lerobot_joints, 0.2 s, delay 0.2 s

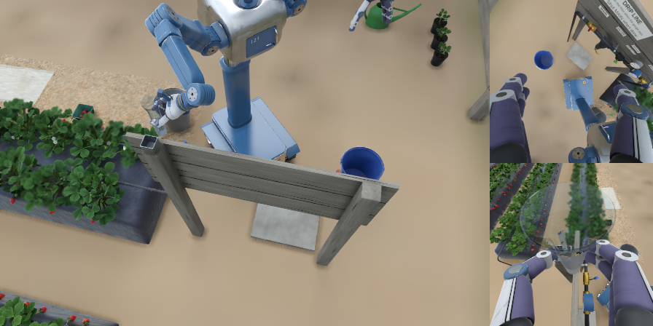R joints 166 34 86 104 111 33, 389 -580 1348, -51 -61 -61, -77 64 0, 35, tips 0 -27 145, 12 25 146, -12 26 146. L joints 172 6 69 2 -90 81, 528 243 1456, 20 -14 -97, -15 -98 11, 126, tips 0 75 145, 12 -74 147, -12 -74 147. Torso joints 818. Camera 1193 -648 2342, -42 21 -88, 52 85 -4
{"right_j1.pos": 166.0, "right_j2.pos": 34.2, "right_j3.pos": 85.6, "right_j4.pos": 103.8, "right_j5.pos": 110.6, "right_j6.pos": 33.3, "right_grip.pos": 28, "right_thumb_x.pos": 0.0, "right_thumb_y.pos": -26.7, "right_thumb_z.pos": 145.1, "right_index_x.pos": 11.5, "right_index_y.pos": 24.6, "right_index_z.pos": 146.1, "right_middle_x.pos": -11.5, "right_middle_y.pos": 26.4, "right_middle_z.pos": 146.5, "left_j1.pos": 171.9, "left_j2.pos": 6.2, "left_j3.pos": 69.1, "left_j4.pos": 2.2, "left_j5.pos": -90.0, "left_j6.pos": 80.6, "left_grip.pos": 100, "left_thumb_x.pos": 0.0, "left_thumb_y.pos": 75.1, "left_thumb_z.pos": 145.4, "left_index_x.pos": 11.5, "left_index_y.pos": -74.1, "left_index_z.pos": 146.5, "left_middle_x.pos": -11.5, "left_middle_y.pos": -74.1, "left_middle_z.pos": 146.5, "t1.pos": 818.3}

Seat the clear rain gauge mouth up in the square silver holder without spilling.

{"right_j1.pos": 165.7, "right_j2.pos": 39.7, "right_j3.pos": 78.0, "right_j4.pos": 95.0, "right_j5.pos": 111.1, "right_j6.pos": 25.4, "right_grip.pos": 16, "right_thumb_x.pos": 0.0, "right_thumb_y.pos": -16.2, "right_thumb_z.pos": 142.1, "right_index_x.pos": 11.5, "right_index_y.pos": 18.4, "right_index_z.pos": 144.8, "right_middle_x.pos": -11.5, "right_middle_y.pos": 18.2, "right_middle_z.pos": 144.5, "left_j1.pos": 171.9, "left_j2.pos": 6.3, "left_j3.pos": 69.1, "left_j4.pos": 2.1, "left_j5.pos": -90.0, "left_j6.pos": 80.6, "left_grip.pos": 100, "left_thumb_x.pos": 0.0, "left_thumb_y.pos": 75.1, "left_thumb_z.pos": 145.4, "left_index_x.pos": 11.5, "left_index_y.pos": -74.1, "left_index_z.pos": 146.5, "left_middle_x.pos": -11.5, "left_middle_y.pos": -74.1, "left_middle_z.pos": 146.5, "t1.pos": 818.3}
